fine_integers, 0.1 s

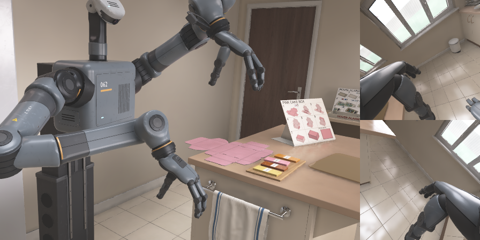R 492 -198 156, -11 1 -99, 99 8 -11, 96, tips 17 -13 122, 29 106 123, 6 107 125, -18 107 121. L 588 -111 477, 0 0 -100, -100 0 0, 96, tips 17 13 122, 29 -106 123, 6 -107 125, -18 -107 121. Base. Camera 822 -932 557, -41 88 -22, 90 43 5
49205,-19807,15580,-20691,-22502,1031,9600,1689,-1279,12191,2907,10605,12346,560,10708,12458,-1798,10689,12105,58803,-11061,47661,22213,-22204,-35,9600,1686,1263,12196,2906,-10596,12349,560,-10688,12460,-1799,-10704,12098,0,0,0

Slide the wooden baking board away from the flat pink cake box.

49057,-19727,15676,-20711,-22519,1015,9600,1682,-1267,12195,2905,10594,12350,560,10697,12462,-1797,10676,12109,58601,-10999,47761,22219,-22215,2,9600,1686,1263,12196,2906,-10596,12349,560,-10688,12460,-1799,-10704,12098,3157,160,1120
